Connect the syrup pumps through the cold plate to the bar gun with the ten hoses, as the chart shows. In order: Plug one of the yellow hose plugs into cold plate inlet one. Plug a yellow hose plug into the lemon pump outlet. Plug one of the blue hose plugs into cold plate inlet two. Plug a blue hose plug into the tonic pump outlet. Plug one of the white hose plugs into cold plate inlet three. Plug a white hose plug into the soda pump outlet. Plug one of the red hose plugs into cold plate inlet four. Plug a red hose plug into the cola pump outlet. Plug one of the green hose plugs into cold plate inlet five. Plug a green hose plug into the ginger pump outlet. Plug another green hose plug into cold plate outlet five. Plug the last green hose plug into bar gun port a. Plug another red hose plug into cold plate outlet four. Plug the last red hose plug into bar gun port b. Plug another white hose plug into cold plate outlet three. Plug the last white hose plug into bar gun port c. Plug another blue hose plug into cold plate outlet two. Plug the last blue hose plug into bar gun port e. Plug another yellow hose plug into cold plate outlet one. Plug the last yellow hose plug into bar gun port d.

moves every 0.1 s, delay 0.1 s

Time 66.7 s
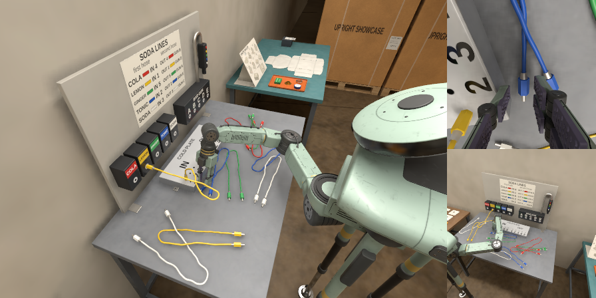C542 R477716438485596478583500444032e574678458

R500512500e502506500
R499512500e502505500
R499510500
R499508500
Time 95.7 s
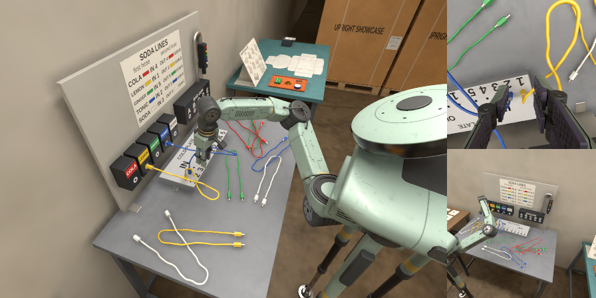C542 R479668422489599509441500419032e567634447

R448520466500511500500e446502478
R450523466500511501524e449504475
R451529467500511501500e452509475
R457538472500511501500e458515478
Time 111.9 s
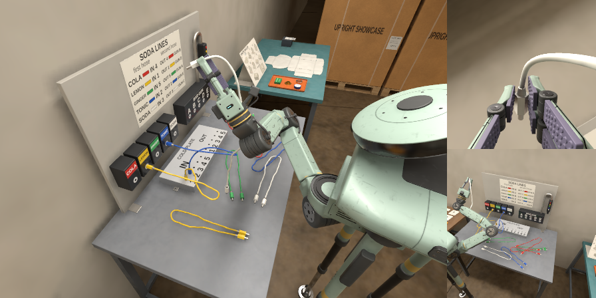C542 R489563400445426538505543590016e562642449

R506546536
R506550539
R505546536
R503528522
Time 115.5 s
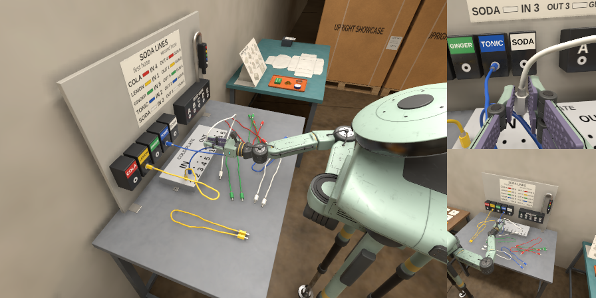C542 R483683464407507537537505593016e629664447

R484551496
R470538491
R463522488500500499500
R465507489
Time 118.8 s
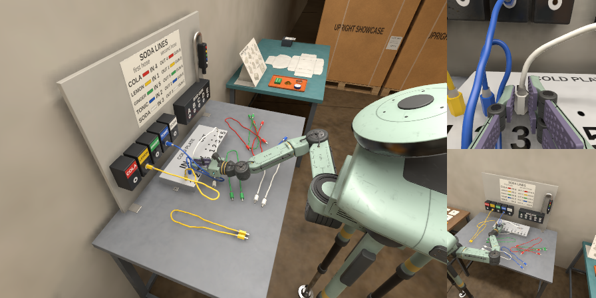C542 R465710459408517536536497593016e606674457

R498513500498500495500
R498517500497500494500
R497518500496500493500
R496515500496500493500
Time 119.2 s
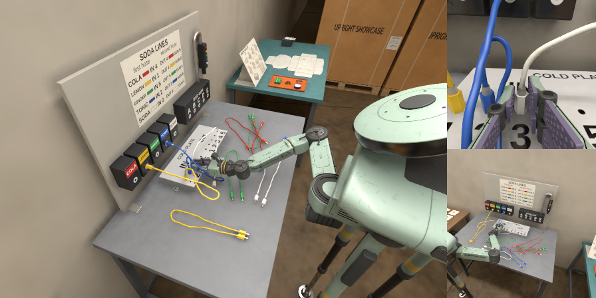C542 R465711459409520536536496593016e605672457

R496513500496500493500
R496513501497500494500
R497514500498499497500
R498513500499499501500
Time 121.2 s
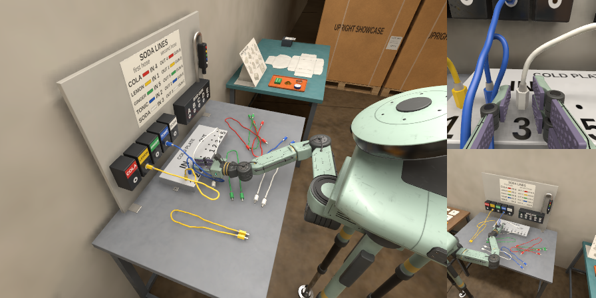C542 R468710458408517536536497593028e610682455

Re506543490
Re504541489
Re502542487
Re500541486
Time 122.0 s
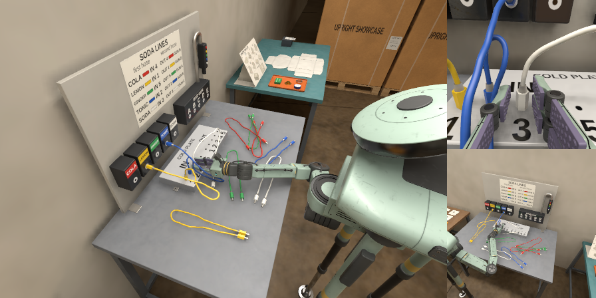C542 R468710458408517536536497593028e613715445

R518497492497499493500e512497497
R532494487495498487500e525464510
R539493485491497479500e528433521
R538493485488496472500e521410525
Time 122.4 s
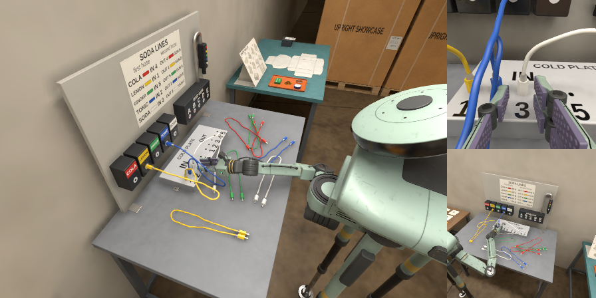C542 R477708454411531533534498594032e617715443

R536490485486495469500e511402520
R536484486485496468524
R528479488480503473500
R517477492475513480500
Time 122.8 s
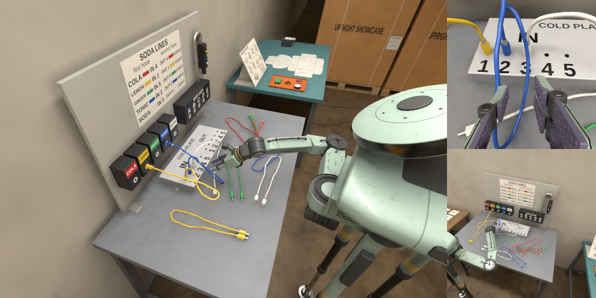C542 R493702448434573517531507595038e622672451

R507477496473522484500e474461507
R502476499473526485500e469459505
R496477499476527484500
R491480498478528483500
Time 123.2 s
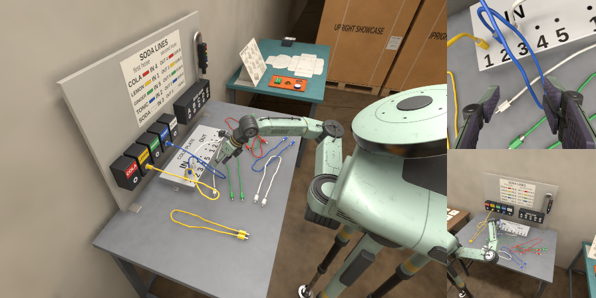C542 R495693447456590504564528571056e610656454

R487491498480529482500e453469502
R486505498482530481500e453475500
R489517498485530480500e455485500
R492522498487531479500e457491499
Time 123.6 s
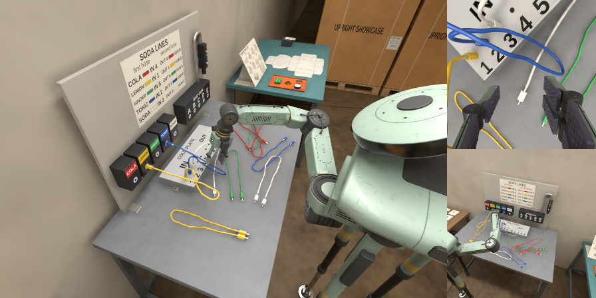C542 R490693445481598492593520530056e590647454

R495525499490527481500e465497499
R498528500494520486500e475503500
R499526500497511492500e487508502
R500519500499504497500e495507502
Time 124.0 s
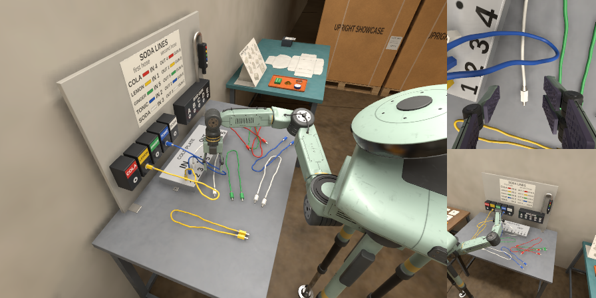C542 R488703445498599485600502500056e580646454

R500511500
hold
R500501500
hold
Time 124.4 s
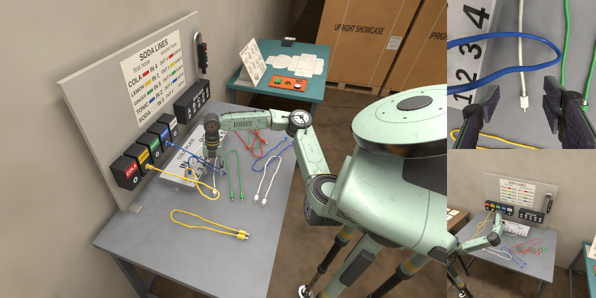C542 R488707445499599484600500498056e579649455

R500500500500500500476
R500497500
R500492500
R500481498
R500470494500499500512e499485495
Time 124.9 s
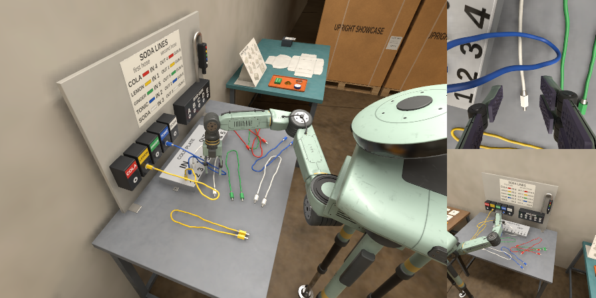C542 R488705445499599484600500498040e579647454

R501460488500498500500e498480493
R501454481500498500500e496487495
R501476477500498500500e496502500
R501515475500497500500e498515505
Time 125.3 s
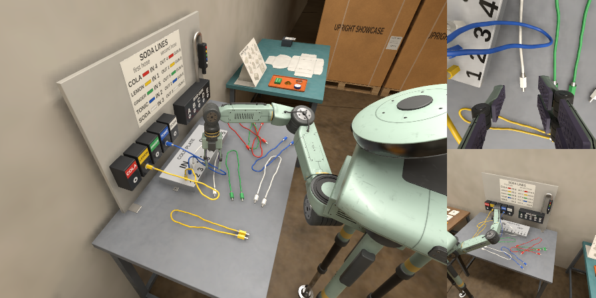C542 R489690441499599484600501500047e578642452

R501542480e500520507
R501544488499498499500e500520507
R501532495e501515505
R500521498e501509503
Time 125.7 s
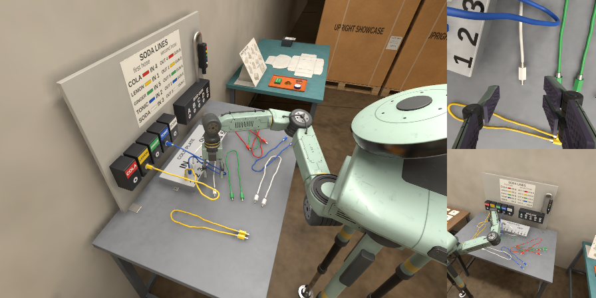C542 R489701432501599484600500504056e578649455

R500512500
hold
hold
R500500500
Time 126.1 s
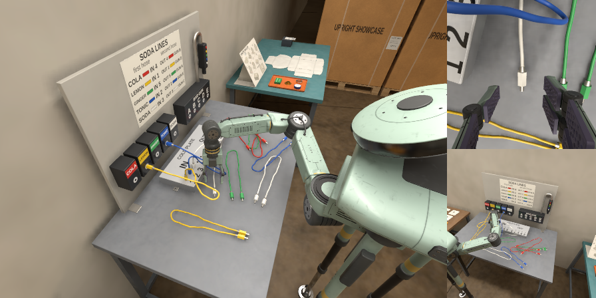C542 R489707432501599484600500504056e578651455

hold
R500502500500500500476
R500507500
R501513500
R501521500
R501526500e500509502
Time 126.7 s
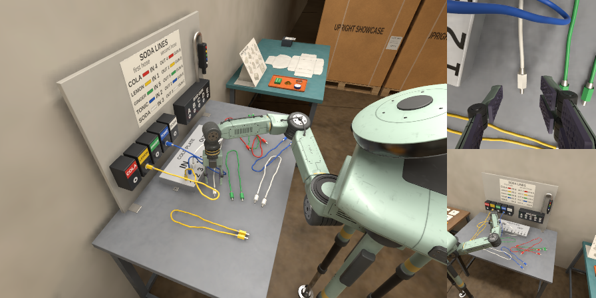C542 R489710432501599484600500504044e578653456

R500526500e501509502
R500521500501501500500
R500517500
R500512500
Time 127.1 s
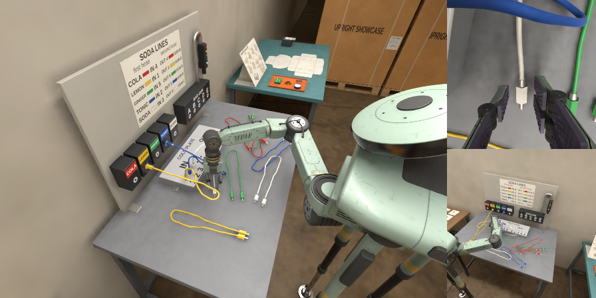C542 R489721432501599484600500503032e578658457

R500508500
R500506500
hold
hold
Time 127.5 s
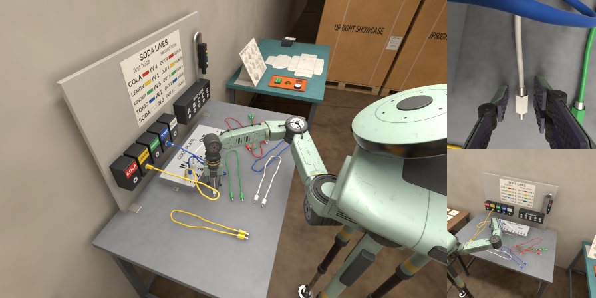C542 R489724432501599485600500503032e578659457

R500502500500500501468
hold
hold
hold
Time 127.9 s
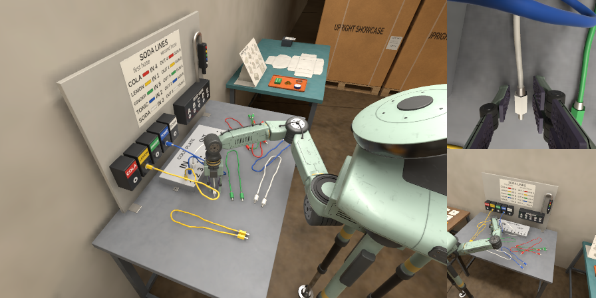C542 R489724432500599485600500503022e578659457

hold
hold
hold
hold
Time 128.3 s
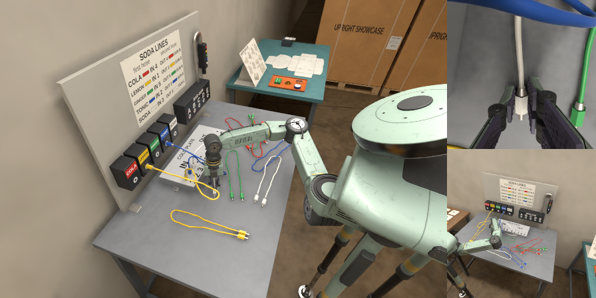C542 R489724432500599485600500503015e578659457

R501496499
R503488498
R512477497e511486498
R522469495e521481497
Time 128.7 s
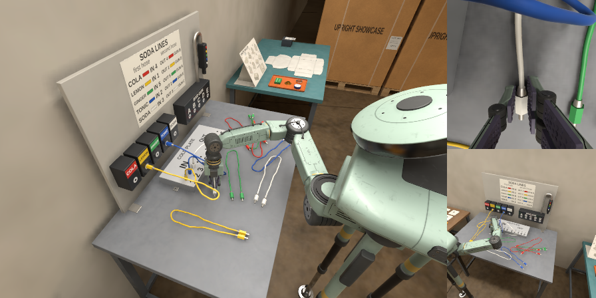C542 R490721431500599485600501503014e580657457

R538470491e535483496
R551474488500501499500e548486494
R559477488501507498500e556483489
R558476490502515497500e557480484
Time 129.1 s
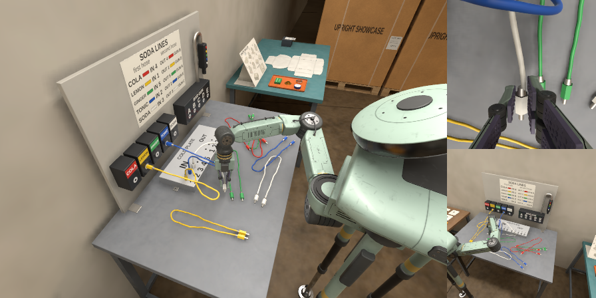C542 R507709428499599486600501501014e599650454

R548465496503521497500e548481482
R535452504504524497500e534484484
R518443512504525498500e517477485
R505440517504525498500e502476489
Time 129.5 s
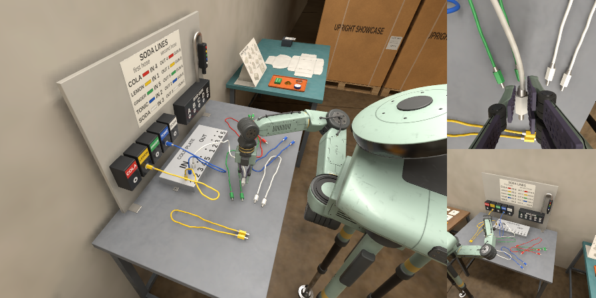C542 R524696427498600491597500476014e614644448

R499437520504526498500e491482495
R497440522504526499500e486488499
R496445531505526500500e485489500
R494453541505526501500e484489500
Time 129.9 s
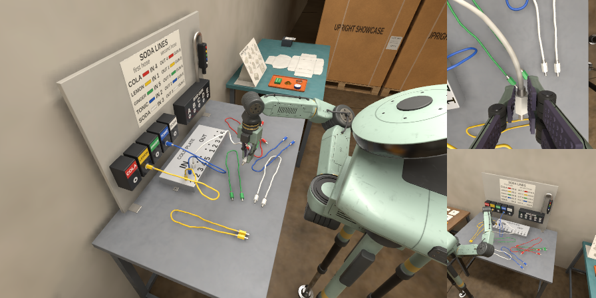C542 R525667436497600498579501439015e611635445

R487471550505526501500e481494502
R479487555505526502500e476496504
R464497548506525502500e466497506
R450499537506526503500
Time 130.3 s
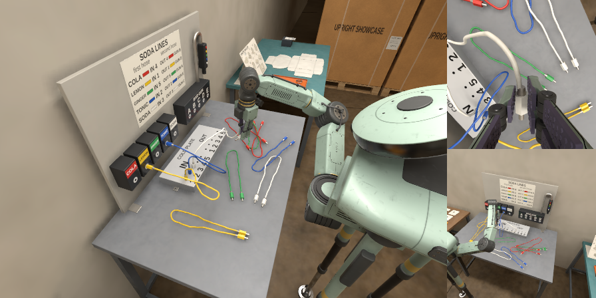C542 R519657457496600505551506414015e600633447

R440501526506526504500
R436501519506526505500
R436500516506525505500e443492492
R435500515505525506500e441493488
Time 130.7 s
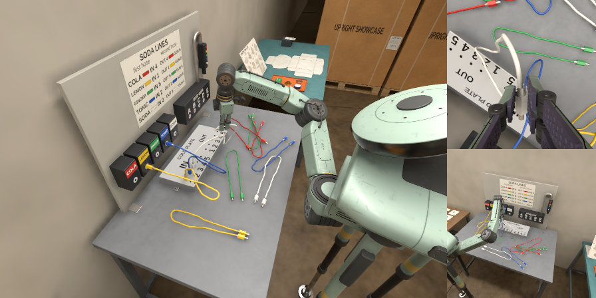C542 R494657467495599513517514402015e577630446

R435503515505525507500e440499487
R438509515505525507500e442505486
R448526514505523506500e456513491
R460541512505520506500e471519499
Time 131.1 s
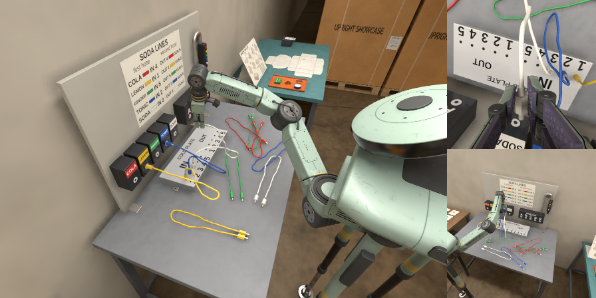C542 R468659473494598520480519404015e553632441

R470545511503513504500e481521502
R476539509
R484526506
R491517503
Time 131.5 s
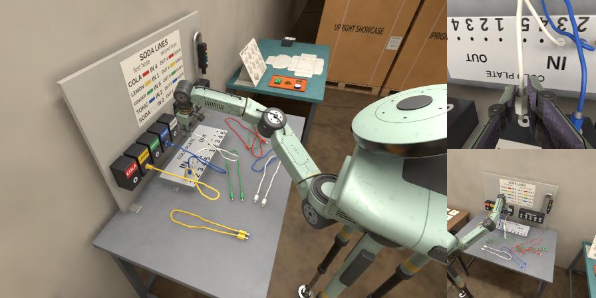C542 R457675477493597524464521409014e546638441

R496508502
hold
hold
hold
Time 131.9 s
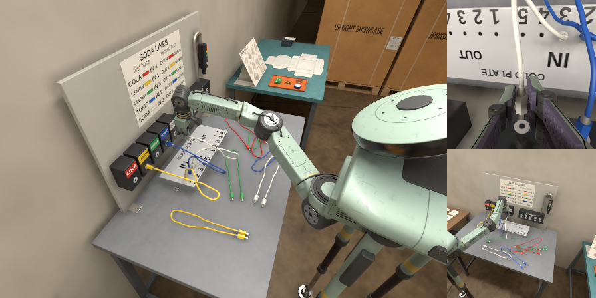C542 R455679478493597525465521409014e545641441

R496500501
R492500502500499499500
R492500502
R494500502
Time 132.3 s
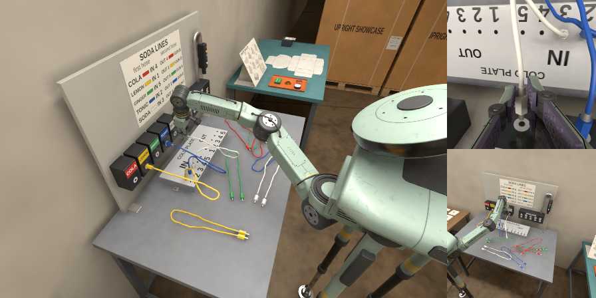C542 R453679478493597524465521409014e542642440

R495500502
R495500502
R494500502
R494500502
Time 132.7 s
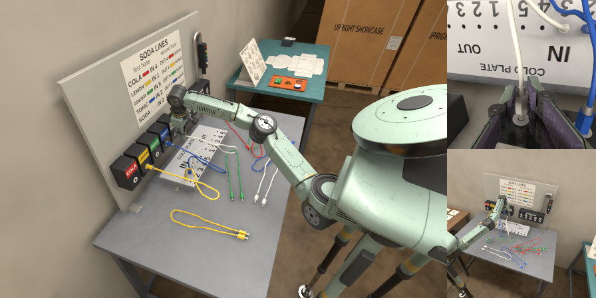C542 R451679479494597524466521408014e539642438

R493501503500500501500
R491501504501500502500
R490501504502500503500
R490502504502499504500
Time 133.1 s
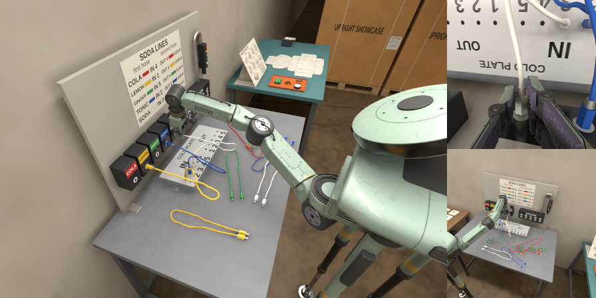C542 R449679480494597524465521408014e535643436

R490502504
R494501503
R497500501500500500500
R501500500500501499500
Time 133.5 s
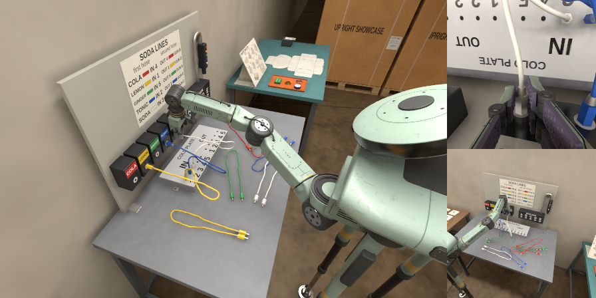C542 R448679480492596525466521408014e535644436

R501500499500501499500
hold
hold
hold
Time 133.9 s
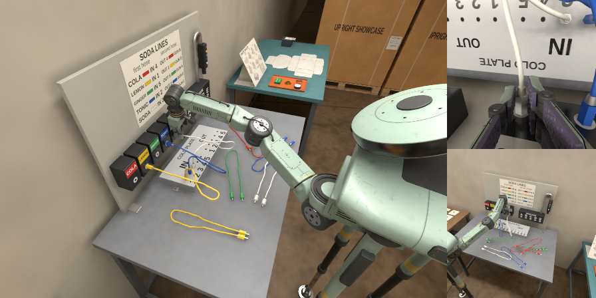C542 R448679480493597525465521409014e534643436

hold
R501500500499500499513
hold
hold
hold
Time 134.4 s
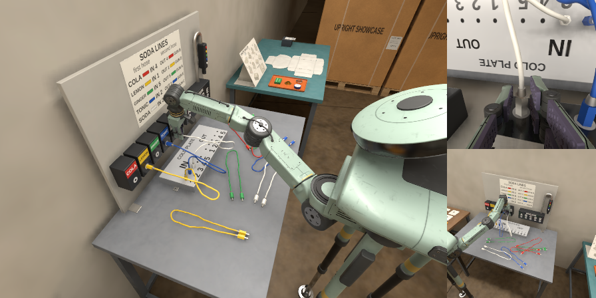C542 R448679480494597524465521408026e534644435

R500499499
R500494498
R502487496500500500504
R510478492e512485501
